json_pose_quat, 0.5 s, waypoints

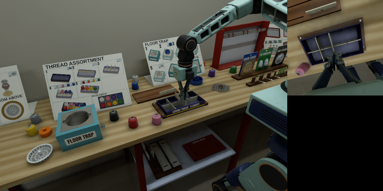R 397 217 864, 0 0 -100, 1 -100 0, 1. Base. Camera -217 626 1339, 81 -26 -52, -35 -93 -8
{"arm": {"position": [0.397, 0.217, 0.864], "rotation": [0.000, -1.000, -0.003, 0.002], "gripper": 0.001}, "base": [0.000, 0.000, 0.000]}

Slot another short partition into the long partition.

{"arm": {"position": [0.397, 0.217, 0.852], "rotation": [0.001, -1.000, -0.002, 0.001], "gripper": 0.000}}
